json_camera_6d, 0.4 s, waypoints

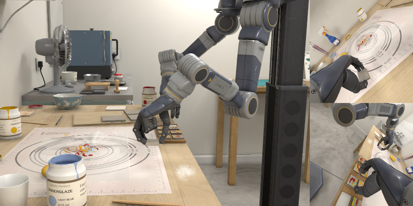R 74 39 1354, 0 99 17, 4 17 -98, 46, tips 15 16 125, 24 77 126, 6 78 126, -10 40 66, -21 39 60. L -5 106 1021, 0 99 17, 100 1 -8, 33, tips 15 -23 124, 24 -72 125, 7 -72 125, -10 -43 56, -22 -42 51. Base. Camera 1206, 0 -99 -17
{"right": {"position": [0.074, 0.039, 1.354], "rotation": [0.999, -0.007, 0.043, 0.044, 0.172, -0.984], "gripper": 0.046, "thumb": [0.015, 0.016, 0.125], "index": [0.024, 0.077, 0.126], "middle": [0.006, 0.078, 0.126], "ring": [-0.010, 0.040, 0.066], "little": [-0.021, 0.039, 0.060]}, "left": {"position": [-0.005, 0.106, 1.021], "rotation": [0.085, -0.171, 0.982, 0.996, 0.012, -0.084], "gripper": 0.033, "thumb": [0.015, -0.023, 0.124], "index": [0.024, -0.072, 0.125], "middle": [0.007, -0.072, 0.125], "ring": [-0.010, -0.043, 0.056], "little": [-0.022, -0.042, 0.051]}, "base": [0.000, 0.000, 0.000]}

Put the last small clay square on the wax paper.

{"right": {"position": [0.074, 0.038, 1.354], "rotation": [0.999, -0.007, 0.043, 0.044, 0.172, -0.984], "gripper": 0.047, "thumb": [0.014, 0.016, 0.125], "index": [0.024, 0.077, 0.126], "middle": [0.006, 0.078, 0.126], "ring": [-0.010, 0.040, 0.066], "little": [-0.021, 0.039, 0.060]}, "left": {"position": [-0.095, 0.092, 1.039], "rotation": [-0.047, -0.173, 0.984, 0.999, 0.000, 0.048], "gripper": 0.019, "thumb": [0.017, -0.036, 0.121], "index": [0.023, -0.065, 0.124], "middle": [0.006, -0.067, 0.124], "ring": [-0.011, -0.043, 0.055], "little": [-0.022, -0.042, 0.051]}, "base": [0.000, 0.000, 0.000]}
